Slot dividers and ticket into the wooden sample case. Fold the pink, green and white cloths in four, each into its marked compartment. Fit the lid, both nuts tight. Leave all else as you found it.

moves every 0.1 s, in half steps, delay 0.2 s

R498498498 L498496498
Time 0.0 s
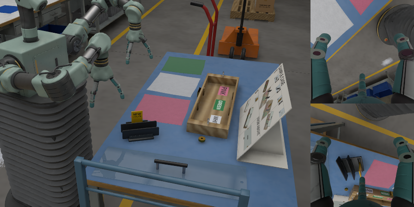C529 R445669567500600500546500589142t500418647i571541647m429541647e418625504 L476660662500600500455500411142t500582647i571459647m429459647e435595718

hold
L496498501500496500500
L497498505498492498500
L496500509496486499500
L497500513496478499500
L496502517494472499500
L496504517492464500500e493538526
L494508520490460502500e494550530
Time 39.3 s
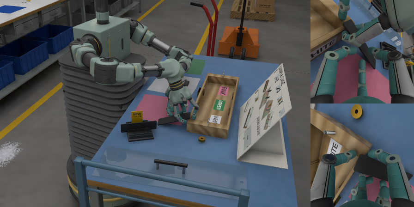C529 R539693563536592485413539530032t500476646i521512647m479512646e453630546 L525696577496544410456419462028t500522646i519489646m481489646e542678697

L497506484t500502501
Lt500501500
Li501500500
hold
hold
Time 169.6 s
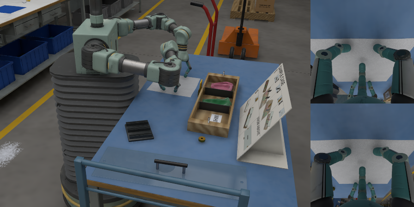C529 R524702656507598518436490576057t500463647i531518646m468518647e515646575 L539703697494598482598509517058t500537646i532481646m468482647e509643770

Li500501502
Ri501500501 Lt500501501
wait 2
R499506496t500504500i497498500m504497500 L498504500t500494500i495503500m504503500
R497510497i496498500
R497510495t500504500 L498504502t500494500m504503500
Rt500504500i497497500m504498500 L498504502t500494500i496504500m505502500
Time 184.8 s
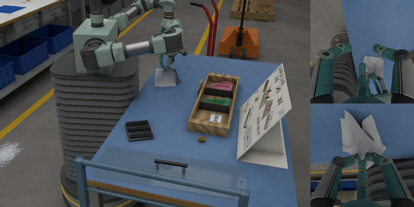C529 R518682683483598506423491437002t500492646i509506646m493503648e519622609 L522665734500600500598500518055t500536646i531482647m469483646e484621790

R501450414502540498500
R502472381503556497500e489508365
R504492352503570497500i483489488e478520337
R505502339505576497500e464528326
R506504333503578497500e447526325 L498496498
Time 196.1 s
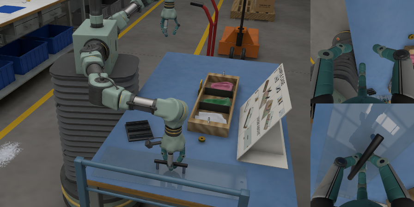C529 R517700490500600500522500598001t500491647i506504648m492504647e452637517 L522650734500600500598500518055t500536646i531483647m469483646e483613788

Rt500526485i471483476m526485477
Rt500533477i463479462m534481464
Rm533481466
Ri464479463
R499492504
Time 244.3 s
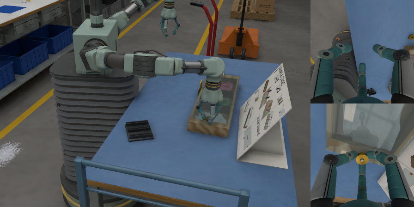C529 R561688555500600500588500452024t500480646i516509646m483510646e491621541 L522650734500600500598500518055t500536646i531483647m469483646e483613788

R498496500500612500500t500514493i480489488m519489489
R498496500500636500500t500515493i478490488
R496496501500644500500t500515492i478490487m520487488
R498496500500646498500i477490487
R496496501500646498500t500516492m520486487
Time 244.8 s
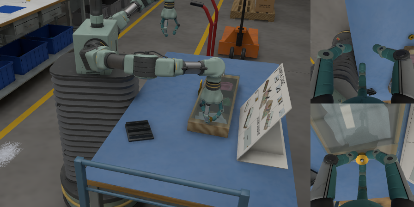C529 R561688555500600500545500411023t500480645i517508646m484511646e491622541 L522650734500600500598500518055t500536646i531483647m469483646e483613788

R496496501500646498500t500518490i473489483m523484484
R496496501500646500500t500520489i471487481m526483482
R498496500502646500500t500522488i469487479m527482480
R498496500502646500500i468486478m528482479
R496496501500648500500t500522488m528481479
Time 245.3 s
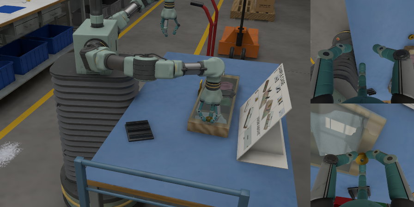C529 R561689555500600500446500416022t500480645i517508646m484510645e491624540 L522650734500600500598500518055t500536646i531483647m469483646e483613788

R497496503500648500500
R498496502500648500500i469487478
R498496502500646500500
R498496502500646500500
R498496502500646500500
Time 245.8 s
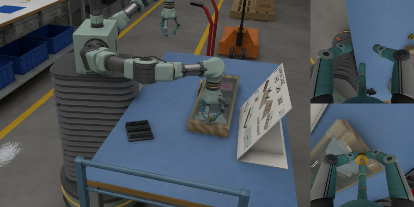C529 R560689555500600500400500505022t500481645i516508645m483510645e491627540 L522650734500600500598500518055t500536646i531483647m469483646e483613788

R498494502500646498500
R498496502500646498500
R498496500500646500500
R500496500500646500500i469488479
R500496500500646500500
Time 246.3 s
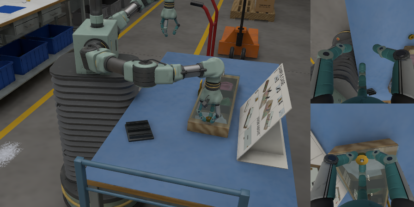C529 R560689555500600500454500589022t500481645i516508645m483510645e491629539 L522650734500600500598500518055t500536646i531483647m469483646e483613788

R500496500500648500500
R500496500500648498500
R500496500500648498500
R500494500500646500500
R500496500500646500500t500512495i483494492m515490492
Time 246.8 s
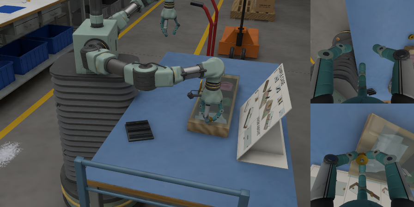C529 R560689555500600500554500584022t500481645i516508645m483510645e491633539 L522650734500600500598500518055t500536646i531483647m469483646e483613788

R500496498500646500500t500501500i499500500m501500500
R498496498500622500500t500499500i501501500m499501500
R498496498500578500500t500498500i502501500m498501500
Rt500497499i502502499m497501499
Rt500497499
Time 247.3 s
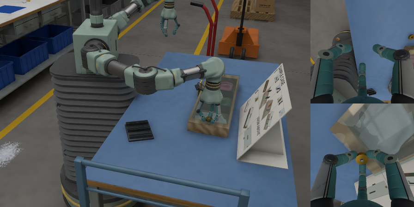C529 R561689555500600500600500502026t500478646i519508646m482511646e492636539 L522650734500600500598500518055t500536646i531483647m469483646e483613788

Rm498501500
Rt500501500i501501500
R498498500500492500500t500501500
R498498500500454500500i502502500m499501500
R498496500500408498500t500498501i503502501m498501501
R496496501500374498500t500497502i503503501m497501501
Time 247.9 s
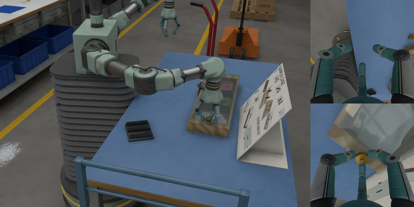C529 R561689555500600500600500494031t500477645i521510646m480512646e492637539 L522650734500600500598500518055t500536646i531483647m469483646e483613788

R496496501500358500500
R496498501498356500500t500498500
R498498500498354500500t500499500
R498498500500354500500t500499500
R498496500500354500500
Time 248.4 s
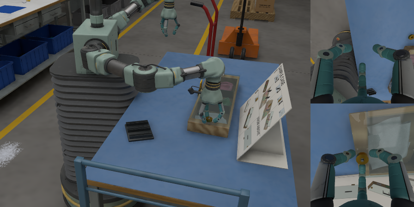C529 R560689555500600500573500568038t500474647i524513647m477513646e491634539 L522650734500600500598500518055t500536646i531483647m469483646e483613788

R498496500500354500500
R498496500500354500500
R498498500500354500500
R498498498500354500500
R498498500500352500500
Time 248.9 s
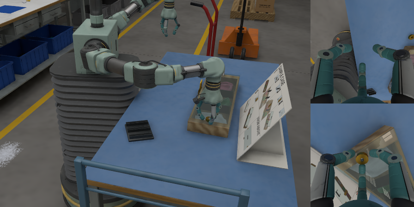C529 R561688555500600500478500598038t500473647i524513647m477513646e491630539 L522650734500600500598500518055t500536646i531483647m469483646e483613788

R498496500500352500500
R496496501500354500500
R496498501500354500500
R498498500500354498500
R498498500500354500500
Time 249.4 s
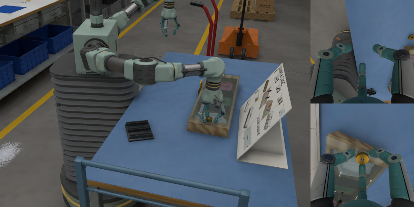C529 R561689555500600500405500530038t500473647i524513647m477513646e491627540 L522650734500600500598500518055t500536646i531483647m469483646e483613788

R498498500500354500500
R498496500500354500500
R498496500500354500500
R498496500500352500500
R496498501500354500500
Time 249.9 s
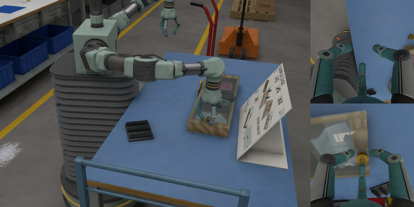C529 R561689555500600500426500433038t500473647i524513647m477513646e491625540 L522650734500600500598500518055t500536646i531483647m469483646e483613788

R498498500500354500500
R498498500500354500500
R498498498500354500500t500504500i496498500m503498500
R498496498500354500500t500505500m504498500
R496496499500360500500t500505500i496498500m504498500
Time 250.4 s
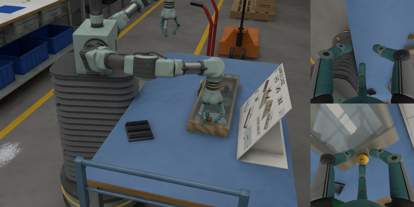C529 R561689555500600500521500402038t500473647i524513647m477513646e491623541 L522650734500600500598500518055t500536646i531483647m469483646e483613788

R498496500500400500500t500505500i496498500m504498500
R496498501500444500500t500503499i496498499m504498499
Rt500512494i485491492m515491492
Rt500520489i476486484m524486484
Rt500515493i482489489m519489489
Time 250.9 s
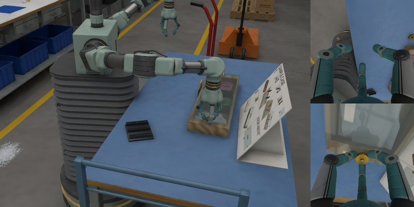C529 R560688555500600500587500451027t500479647i518511646m481511647e491621541 L522650734500600500598500518055t500536646i531483647m469483646e483613788

Rt500515493i481489489m520490489
Rt500516492i479488487m521489487
Rt500517492m522489487
R498494500
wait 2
R500494502500546500500
R498494502500594500500
R498494502500630500500t500516492m521490488
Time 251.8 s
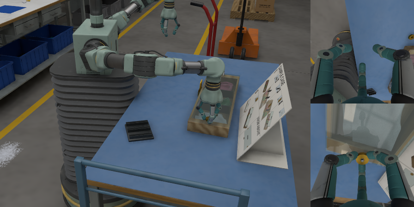C529 R560689555500600500588500452023t500481645i517510645m483509645e491621541 L522650734500600500598500518055t500536646i531483647m469483646e483613788

R498494500500642498500t500519490i477487485m524488485
R498494500500646498500t500517491i478487486m522489486
R498494500500646498500t500516492i480488488m521490488
R498494500500648500500t500518490i477487485m523488485
R500494500500648500500t500521488i474485482m527486482
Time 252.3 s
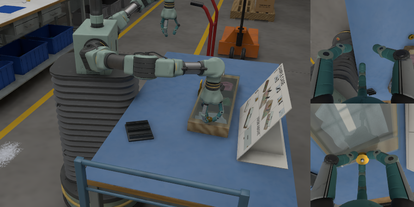C529 R560689555500600500526500404023t500481645i517509645m483509645e491623541 L522650734500600500598500518055t500536646i531483647m469483646e483613788

R500494500500648500500t500520489i475486483m525487483
R498494500500646498500t500517491i478487486m523489486
R498494500500646498500t500520490i474485483m526487483
R498494500500646500500t500523487i471483479m530485479
R498494500500646500500t500522488i472484480m528485481
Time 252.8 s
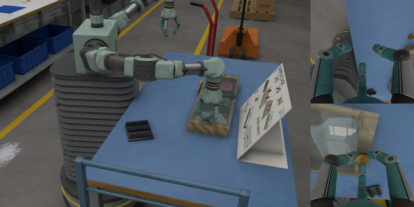C529 R561689555500600500423500437022t500481645i517510645m483509645e491625540 L522650734500600500598500518055t500536646i531483647m469483646e483613788

R498494500500646500500i471483479m529485480
R498494500500646500500t500517491i477486485m523488486
R496494501500648500500t500516492
R496494501500648500500t500515493i478488487m521489488
R496494501500648500500t500517492i477487486m522488487
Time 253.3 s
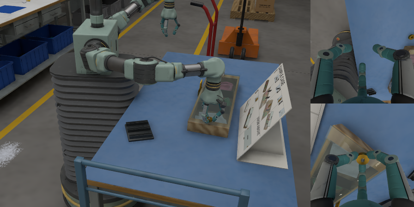C529 R561689555500600500403500525022t500482645i517510645m484510645e491627540 L522650734500600500598500518055t500536646i531483647m469483646e483613788

R496494501500646500500t500516492i478488487m521489488
R496494501500646500500i477488486m522489487
R496494501500646500500t500515493i479489488m520490489
R496494501500646500500m519491489
R498494500500646500500i480489488
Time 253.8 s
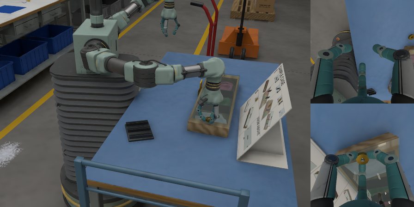C529 R561689555500600500473500596023t500481645i517509645m484509645e491630539 L522650734500600500598500518055t500536646i531483647m469483646e483613788

R498494502500646500500t500514493i480490488
R498494502500648498500
R498494502500648498500t500511495i485492492m514493493
R498494502500646498500t500504499i495497498m505498498
R498494502500638500500t500499500i501500500m499500500
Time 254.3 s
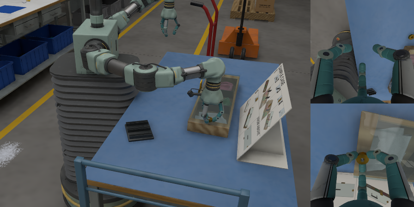C529 R561689555500600500577500564023t500481646i517509645m484510645e491635539 L522650734500600500598500518055t500536646i531483647m469483646e483613788

R498496502500600500500t500498500i502501500m498501500
Rt500498500i502502500m497502500
R496498501500520500500t500497499i503503500m497502500
hold
Rm498501500
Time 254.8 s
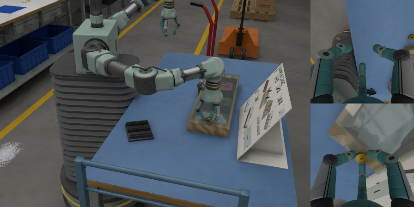C529 R561688555500600500600500496028t500477646i520510646m482511646e492637539 L522650734500600500598500518055t500536646i531483647m469483646e483613788

Rt500498500i502501500m498501500
R498498500t500498501i501501501m497501501
Ri501501501
R498498500
R498500500i501501500m499501500
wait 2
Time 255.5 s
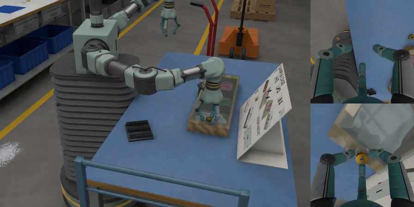C529 R561689555500600500600500494038t500473646i523513647m477513647e492637539 L522650734500600500598500518055t500536646i531483647m469483646e483613788

hold
R498496500500454500500
R498494498500408500500
R498494498500374500500
R498496498500364500500
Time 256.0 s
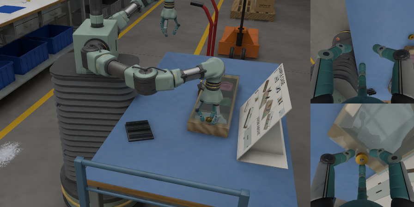C529 R561689555500600500600500498039t500473647i524514647m476514647e492637539 L522650734500600500598500518055t500536646i531483647m469483646e483613788

R498496500500364500500
R498498500500364500500
R498496500500364500500
R498498500500364500500
R496498501500364500500
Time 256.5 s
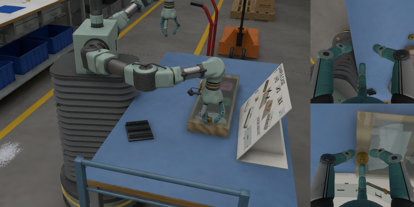C529 R561689555500600500561500579039t500473647i524514647m476514647e492633539 L522650734500600500598500518055t500536646i531483647m469483646e483613788

R496498501500366500500
R496498501500366500500
R498496500500364500500
R498496500500364500500
R498496500500364500500
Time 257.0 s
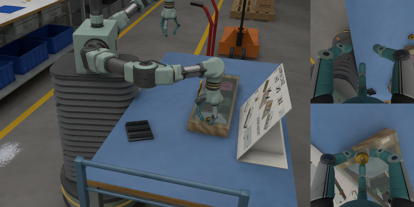C529 R561689555500600500461500592039t500473647i524514647m476514647e491630539 L522650734500600500598500518055t500536646i531483647m469483646e483613788

R498496500500364500500
R498498500500364500500
R498498500500364500500
R498498500500366498500
R498496500500366500500
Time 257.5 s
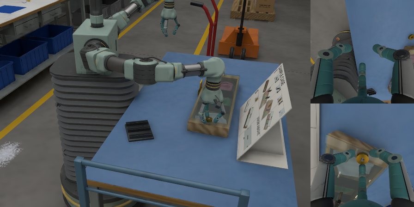C529 R561689555500600500404500529039t500473647i524514647m476514647e491627540 L522650734500600500598500518055t500536646i531483647m469483646e483613788

R496498499500364500500
R496496501500364500500
R498498500500364500500
R498498500500364500500
R498498500500364500500t500504500i496498500m503498500
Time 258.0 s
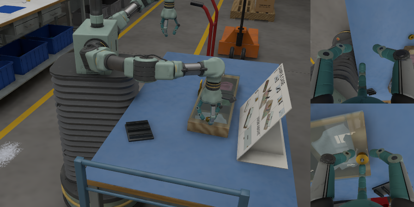C529 R561689555500600500422500438039t500473647i524514647m476514647e491625540 L522650734500600500598500518055t500536646i531483647m469483646e483613788

R498496498500362500500t500505500m504497500
R498496500500366500500t500505500i496498500
R498498500500402500500t500505500i496498500m504498500
R498498500500444500500t500501500i499500500m501500500
Rt500509496i489494495m511494495
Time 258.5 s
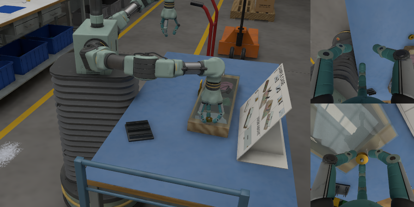C529 R561689555500600500508500400031t500477647i521512647m479512647e491623541 L522650734500600500598500518055t500536646i531483647m469483646e483613788

Rt500517491i479488487m522487487
Rt500512494i485491492m516491491
Rt500513494i486491492m517491491
Rt500515493i483490490m520489489
R498496500500508500500t500517491i480488488m522488486
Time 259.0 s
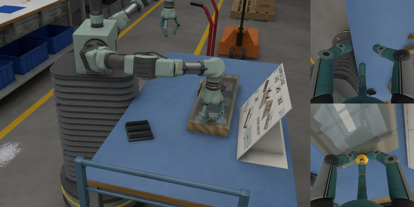C529 R561689555500600500532500405024t500480646i516510645m482510646e491623541 L522650734500600500598500518055t500536646i531483647m469483646e483613788

R498496500500548500500
R498496500500592500500i481489488
R498496500500626498500t500518491i479488487m523486486
R498496500500642498500t500521488i475486483m526484482
R498496500500646498500t500524486i472484479m530482478
R498494500500646500500t500525485i471483478m531481476
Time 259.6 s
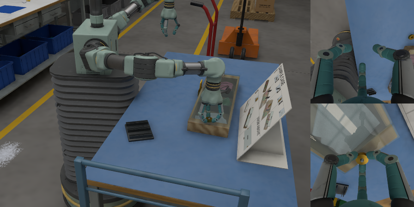C529 R561689555500600500492500400023t500481645i516509645m483510645e491623541 L522650734500600500598500518055t500536646i531483647m469483646e483613788

R498494500500646500500t500522487i473484481m528482479
R498494500500646500500t500525485i471482477m531481475
R498494500500648498500t500523487i473483480m529482478
R498494500500644498500t500517491i479487486m523485485
R498494500500624498500t500520489i476485483m526483482
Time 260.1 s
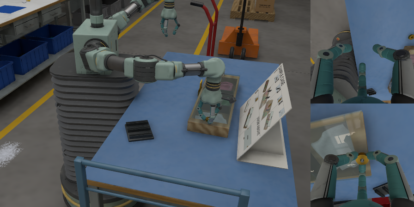C529 R561689555500600500410500456022t500481645i516510645m483510645e491626540 L522650734500600500598500518055t500536646i531483647m469483646e483613788

R498494500500602500500t500523487i472483480m530482478
R498494500500584500500t500526484i469481476m533480474
R498494500500578500500t500524486i471483478m530481477
R498494500500576500500i469483478
R498494498500576498500t500525485i467484476m530480476
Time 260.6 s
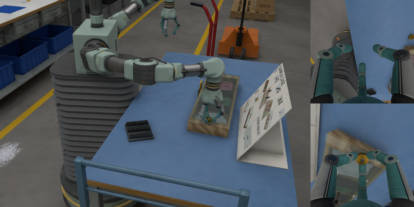C529 R561689555500600500410500544022t500481645i517508645m484510645e491628540 L522650734500600500598500518055t500536646i531483647m469483646e483613788

R498494498500576498500i466485476m528480477
R498494498500576500500t500525486i466486477m527480478
R496494499500576500500t500524486i466488477m525479479
R496494499500574500500
R496496499500560500500t500523487i465490478m523479481
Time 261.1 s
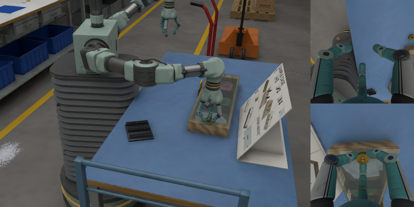C529 R561689555500600500441500580022t500481645i519506645m486511645e491629540 L522650734500600500598500518055t500536646i531483647m469483646e483613788

R494496499500546500500
R496494499500532500500
R496496499500528500500
R496496499500526500500
R496496499500526498500t501522488i467490479m523481482
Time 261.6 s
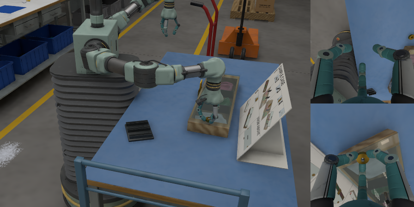C529 R561689555500600500477500597022t500481645i519508645m485509645e492630540 L522650734500600500598500518055t500536646i531483647m469483646e483613788

R496496499500526498500
R494496501500526500500
R494496501500526500500t501522488
R496496501500526500500t501521488i466491478m522481482
R494496501500526500500t501521488
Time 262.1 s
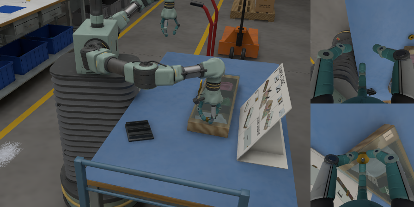C529 R561689555500600500494500600022t500482645i519507645m485509645e491631539 L522650734500600500598500518055t500536646i531483647m469483646e483613788

R494496501500526500500t501521488
R494496501500528500500
R496496501500528500500t501522488i465493478
R496496501500494500500
Rt501522488i464494478m522478481
